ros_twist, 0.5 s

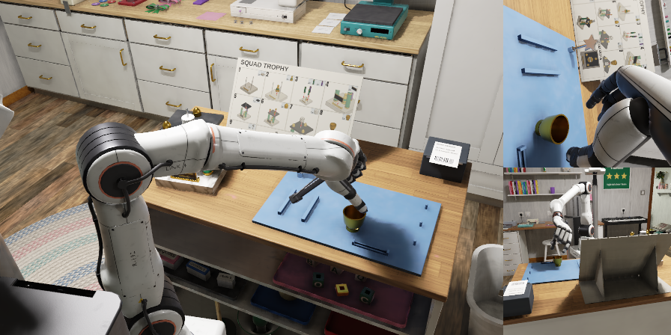R 471 -384 905, 22 -49 -85, 92 39 1, 55, tips 22 14 176, 22 119 178, 9 62 105, -14 57 94, -30 56 84. Base. Camera -438 -347 1650, 78 19 -59, 20 -98 -5

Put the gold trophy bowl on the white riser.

twist: {linear: {x: -0.007, y: -0.009, z: -0.046}, angular: {x: 0.01, y: 0.00, z: -0.03}}
gripper: {position: 0.055}
thumb: {thumb_x: 0.000, thumb_y: 0.000, thumb_z: 0.000}
index: {index_x: 0.000, index_y: 0.000, index_z: 0.000}
middle: {middle_x: 0.000, middle_y: 0.000, middle_z: 0.000}
ring: {ring_x: 0.000, ring_y: 0.000, ring_z: 0.000}
little: {little_x: 0.000, little_y: 0.000, little_z: 0.000}
cmd_vel: {linear: {x: 0.000, y: 0.000}, angular: {z: 0.000}}
